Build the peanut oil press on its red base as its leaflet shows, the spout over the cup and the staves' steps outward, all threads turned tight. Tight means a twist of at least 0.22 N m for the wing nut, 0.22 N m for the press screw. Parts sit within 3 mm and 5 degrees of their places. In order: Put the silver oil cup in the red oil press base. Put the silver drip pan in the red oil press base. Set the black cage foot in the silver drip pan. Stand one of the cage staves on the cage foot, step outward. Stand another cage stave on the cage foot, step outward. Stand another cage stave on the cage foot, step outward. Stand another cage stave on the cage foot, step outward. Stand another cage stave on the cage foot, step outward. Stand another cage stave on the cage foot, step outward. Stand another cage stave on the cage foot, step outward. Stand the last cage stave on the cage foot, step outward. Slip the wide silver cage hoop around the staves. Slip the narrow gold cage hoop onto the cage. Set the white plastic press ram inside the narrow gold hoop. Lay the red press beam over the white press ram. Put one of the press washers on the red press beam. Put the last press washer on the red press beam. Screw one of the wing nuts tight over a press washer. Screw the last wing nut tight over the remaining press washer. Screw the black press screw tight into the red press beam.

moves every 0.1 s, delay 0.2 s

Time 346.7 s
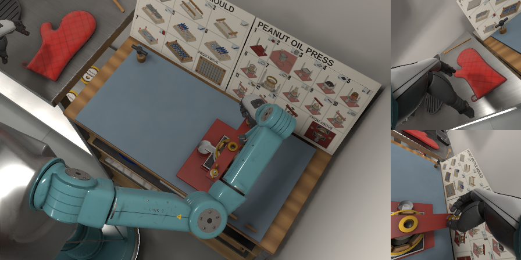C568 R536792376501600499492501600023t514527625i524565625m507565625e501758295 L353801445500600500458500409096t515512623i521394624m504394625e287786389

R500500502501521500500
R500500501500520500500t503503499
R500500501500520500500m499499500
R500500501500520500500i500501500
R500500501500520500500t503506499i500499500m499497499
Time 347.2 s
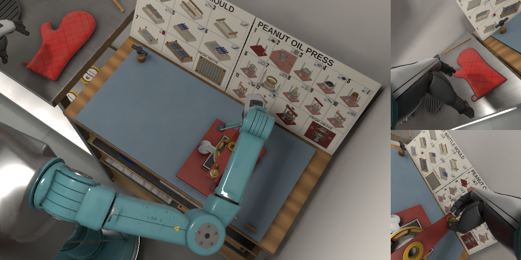C568 R536792376500600500527500596023t512527624i524565625m507566625e500758290 L353801445500600500458500409096t515512623i521394624m504394625e287786389

R501500501500520500500t504509498i500497499m500495498
R501500501500521500500t504510498
R501500501500520500500
R501500501500515500500t505509498
R501499500500510500500
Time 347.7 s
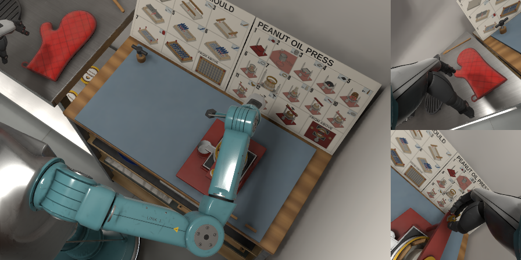C568 R536792377500600500562500578021t511528624i524562624m507566625e499760290 L353801445500600500458500409096t515512623i521394624m504394625e287786389

R501500500500508500500
R501500501500507500500
R501499500500507500500
R501500500500507500500
R501500500500508500500
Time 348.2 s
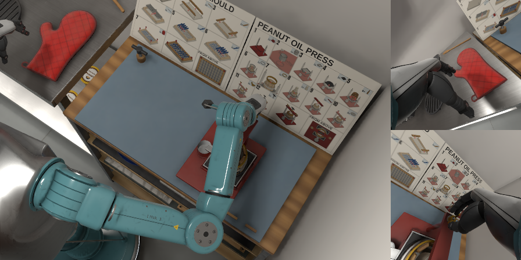C568 R536792377500600500572500569022t510528624i524562624m508566625e499761292 L353801445500600500458500409096t515512623i521394624m504394625e287786389

R501499500500508500500
R501500500500507500500
R500500500500498500500
hold
hold
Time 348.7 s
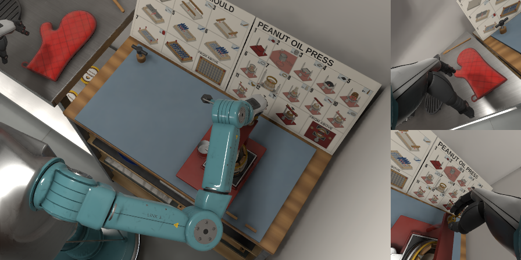C568 R536792377500600500579499561022t509528624i524562624m508566625e499762293 L353801445500600500458500409096t515512623i521394624m504394625e287786389

hold
hold
R501500500500504500500
R501500500500508500500
R501500500500510500500
R501500500500511500500
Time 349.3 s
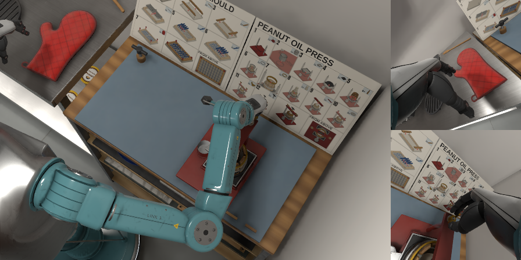C568 R536792377501600500578499562021t509528624i524562624m508566625e499762293 L353801445500600500458500409096t515512623i521394624m504394625e287786389

R501500500500510500500
R501500500500508500500
R501500500499505500500
R501500500499503500500
hold
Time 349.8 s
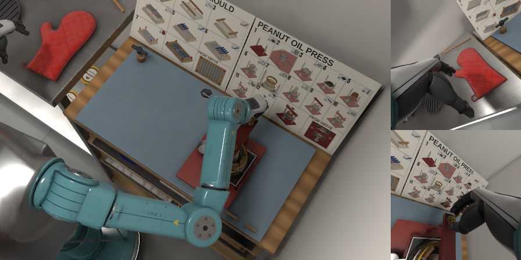C568 R536792378501600501587499550022t508528623i524562624m508566625e498764296 L353801445500600500458500409096t515512623i521394624m504394625e287786389

hold
R501500499500489501500t508507500i500501501m499496499
R501499498500478501500t507503500i500503501m499499499
R500499498500473500500t506498501i500506501m499503500
R500497498500473500500t504495500i500507500m499504500
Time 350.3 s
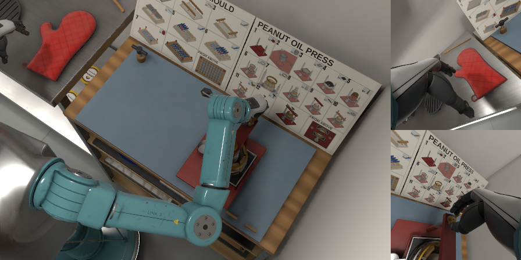C568 R536792377500600500581500559022t510528624i524563625m508566625e499762293 L353801445500600500458500409096t515512623i521394624m504394625e287786389

R500493499500475500500t503495500i500505500m499504500
R499490500500480500500t501497500
R498486501500489501500
R496484504500496501500
R488490511
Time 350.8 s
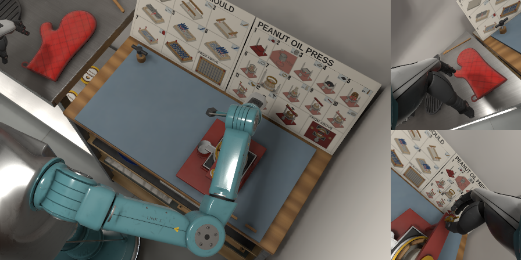C568 R536789377500600500550500587032t515523624i524570625m507570625e501757290 L353801445500600500458500409096t515512623i521394624m504394625e287786389

R480499519500501500500
R472508527
R466513534501501500500
R463515536501501500500
R463516536501502500500
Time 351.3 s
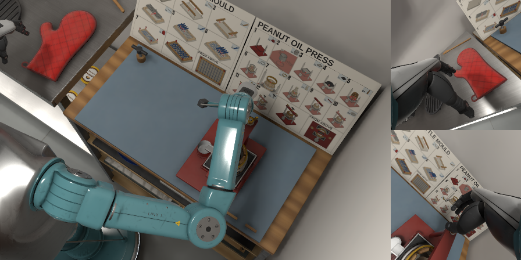C568 R524788388500600500549500587032t515523624i524570625m507571625e500762299 L353801445500600500458500409096t515512623i521394624m504394625e287786389

R462516536
R462516536500501499500
R463515536500502499500
R463516536
R463516536501501500500
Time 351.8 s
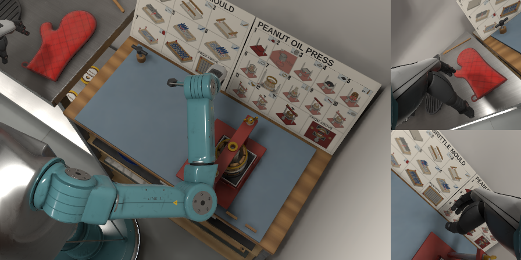C568 R506796405501600500552499586032t515523624i524570625m507571625e493772317 L353801445500600500458500409096t515512623i521394624m504394625e287786389

R463516536501501500500
R463515536501501500500
R463515535501501500500
R463515535501501500500
R463516536501502499500
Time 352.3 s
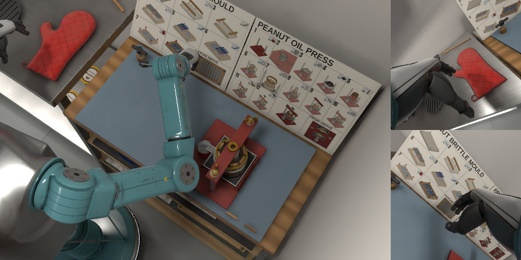C568 R487804424500600501554499584032t515523624i524570625m507571625e481778335 L353801445500600500458500409096t515512623i521394624m504394625e287786389

R463516536
R463515536500501500500
R463515536500501500500
R463515536501502500500
R464515534
